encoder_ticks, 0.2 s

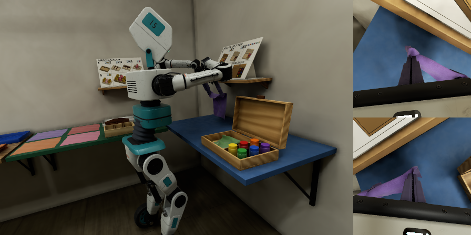R joints 98 24 -79 94 -109 98 -68, 564 -100 1064, 45 -8 -89, -65 -71 -27, 2. L joints 119 21 -109 88 -85 68 -88, 589 64 1063, 44 -7 -89, 37 -89 25, 2. Torso joints 356. Base. Camera -398 -1081 1234, 49 84 -23, 85 -51 -8
3158,2325,1147,3121,809,3161,1277,2,3402,2286,803,3047,1081,2821,1045,2,356,0,0,2048

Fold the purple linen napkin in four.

3153,2327,1143,3123,805,3159,1279,0,3398,2284,800,3044,1079,2822,1043,0,356,0,0,2048
